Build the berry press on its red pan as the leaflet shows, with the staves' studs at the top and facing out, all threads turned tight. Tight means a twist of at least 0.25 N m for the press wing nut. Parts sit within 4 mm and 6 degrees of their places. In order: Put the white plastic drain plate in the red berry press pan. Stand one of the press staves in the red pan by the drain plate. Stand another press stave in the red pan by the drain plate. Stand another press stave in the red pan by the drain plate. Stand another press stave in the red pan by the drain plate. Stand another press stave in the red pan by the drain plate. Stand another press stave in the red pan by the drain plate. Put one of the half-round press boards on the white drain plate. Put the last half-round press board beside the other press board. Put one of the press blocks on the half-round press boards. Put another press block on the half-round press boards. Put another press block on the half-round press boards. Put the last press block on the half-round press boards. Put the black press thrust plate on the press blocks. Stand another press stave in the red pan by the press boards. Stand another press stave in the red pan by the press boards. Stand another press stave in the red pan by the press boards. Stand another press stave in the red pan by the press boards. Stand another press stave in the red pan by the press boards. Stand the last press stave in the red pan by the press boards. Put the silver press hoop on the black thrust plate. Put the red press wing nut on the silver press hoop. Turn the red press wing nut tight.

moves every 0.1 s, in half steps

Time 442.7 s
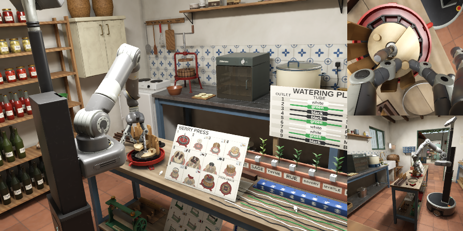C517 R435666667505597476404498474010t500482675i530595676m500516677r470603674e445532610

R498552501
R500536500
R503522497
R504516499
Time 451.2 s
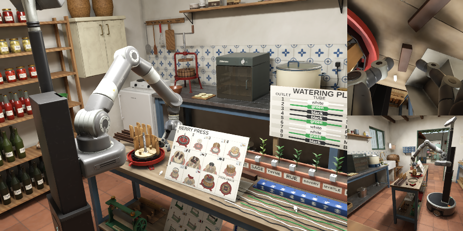C517 R490675648493599484591500459043t500465676i530625657m500532678r470624657e442536614

R504506494498520501500
R501502497
hold
hold
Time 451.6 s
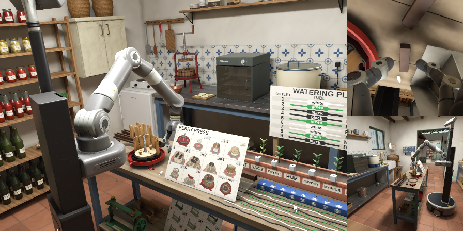C517 R490676647491598484587500451043t500465676i530625657m500532678r470624657e443537614

R499520498
R499542498502500499500
R500552500
R500550500
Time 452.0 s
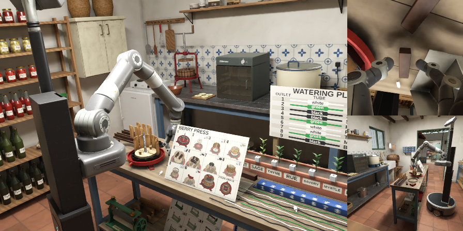C517 R490682647491598485587500451043t500465676i530625657m500532678r470624657e445541617

R500544500
R500534500
R500518500
hold
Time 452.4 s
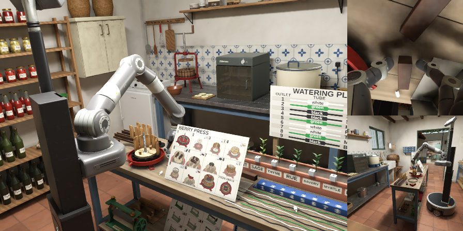C517 R490691647491598485587500451043t500465676i530625657m500532678r470624657e447546619

hold
Rt500503500m500496500
Rt500504500m500495500
Rt500504500m500495500
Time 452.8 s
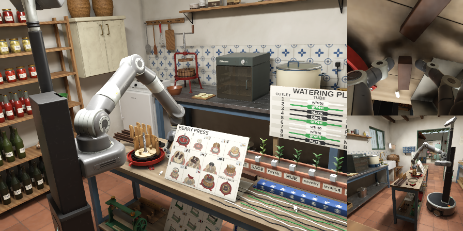C517 R490691647492599485587500451039t500467675i530625657m500529678r470624657e447546619

Rt500504500m500495500
Rt500504500m500495500
Rt500504500m500495500
Rt500504501m500495500
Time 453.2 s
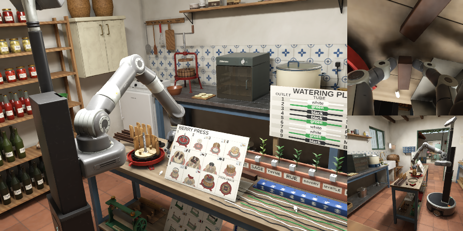C517 R490691647492599485587500451028t500472675i530625657m500524678r470624657e447546619

Rt500504501m500495500
Rt500504500m500499500
Rt500508497i500498502m500486495r500497503
Rt500518493i500494505m500471487r500493506
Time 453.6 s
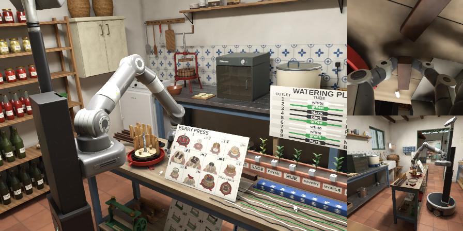C517 R490691647492599485587500451023t500475676i530624658m500521678r470623658e447546619

Rt500525489i500493506m500460479r500493506
Ri500493506r500492506
Rt500526489i500492506m500461479r500492506
R500496500t500525489i500492506r500492506
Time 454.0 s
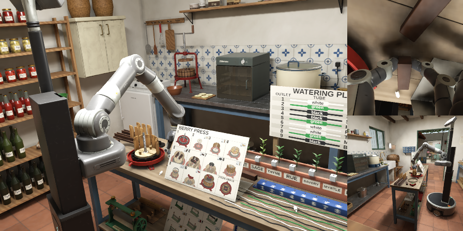C517 R490691647492599485587500451021t500476675i530614666m500520678r470613666e447546619

R500476500i500492506r500492505
R497452499500498500500i500492505r500492505
R494428500500490500500i500495503r500492505
R486414502500480500500r500492505
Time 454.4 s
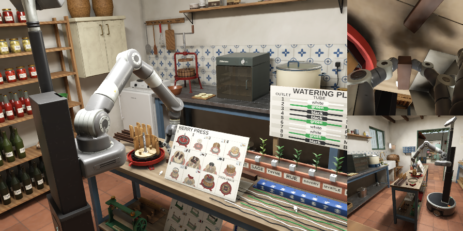C517 R489678647493599485590500456021t500476675i530606671m500520678r470604672e444539616

R470412504500460500500i500496502r500493504
R454420507498440501500
R444436508498428501500i500495503
R442452508498422501500i500495502r500498500
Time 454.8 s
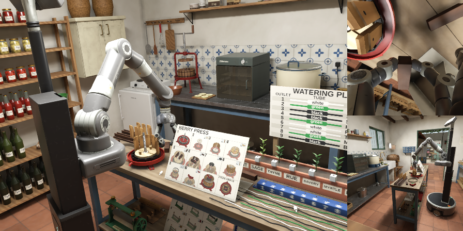C517 R479662648500599484600500502021t500476675i530602674m500520678r470598675e434525608

R440460509497420499500
R437462508498418501500r500498501
R435460508498416501500i500496502r500498501
R437460508498416501500
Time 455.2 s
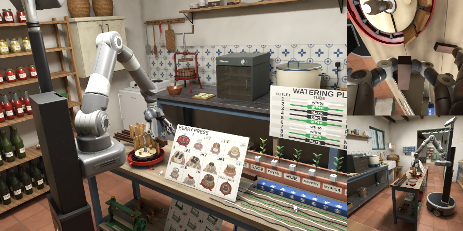C517 R467655650510599486583500555021t500476675i530598675m500520678r470596676e426516599

R435460508500416500500
R435460506500418500500
R437460506498418501500
R437460508498418501500
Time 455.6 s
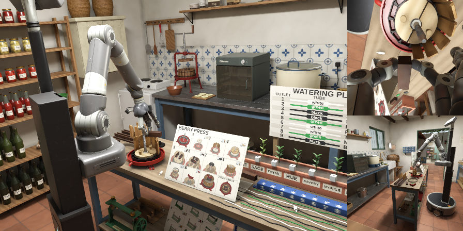C517 R451645652517599496524500597021t500476675i530595677m500520678r470595676e421508589

R439460507498418501500
R439460505498418501500
R439462505500418500500
R441464506501422502500
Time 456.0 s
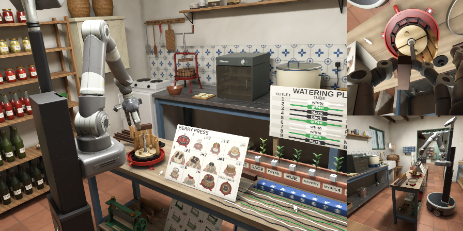C517 R437636654516598507461500592021t500476675i530595677m500520678r470595676e417502578

R451468505499434503500
R464476505498448501500
R472488505500460500500
R478500503500470500500
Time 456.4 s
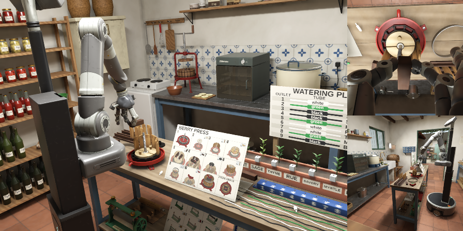C517 R430632655512599512431500572021t500476675i530595677m500520678r470595676e416500572

R486516502500482500500
R494528500501492502500
R498522501501496502500
hold
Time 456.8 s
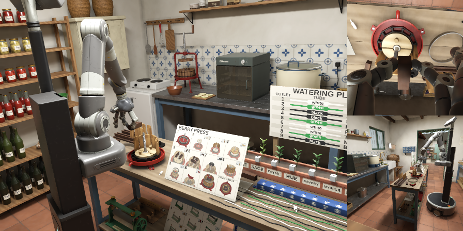C517 R428636656511599513424500565021t500476675i530595677m500520678r470595676e417501574

hold
hold
hold
R502508499e498506501
R499520498e498520501
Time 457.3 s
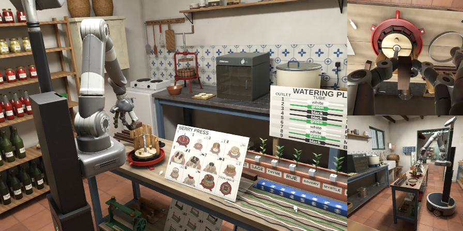C517 R428637656511599513424500565021t500476675i530595677m500520678r470595676e417501574

R499534498e498534501
R500544500e499542504
R500550500e502544508
R500544500e501542504
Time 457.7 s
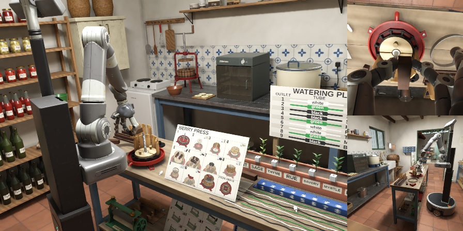C517 R428646655511599513424500565021t500476675i530595677m500520678r470595676e417510575

R500538500e499540498
R500538500e500540500
R500540500e500540500
R500540500e500540500
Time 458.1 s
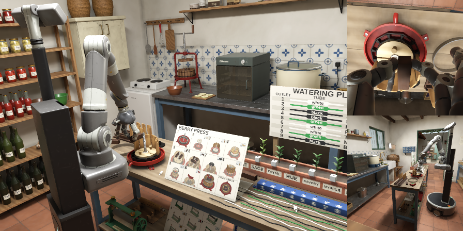C517 R428654655511599513424500565021t500476675i530595677m500520678r470595676e417519575

R500538500e499540498
R500538500e499540498
R500534500e499540496
R500526500e497536490
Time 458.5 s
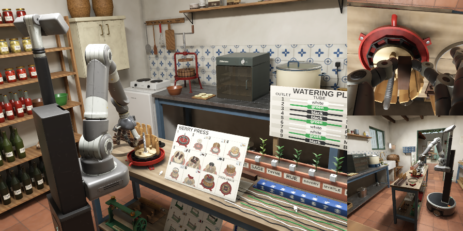C517 R428664656511599513424500565021t500476675i530595677m500520678r470595676e417528575

R499514498e498522492
hold
hold
R502500499
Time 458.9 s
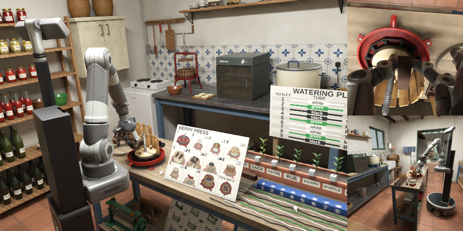C517 R427666655511599513424500565021t500476675i530595677m500520678r470595676e417530574

hold
R500500500
R497518499
R497540499503502497500
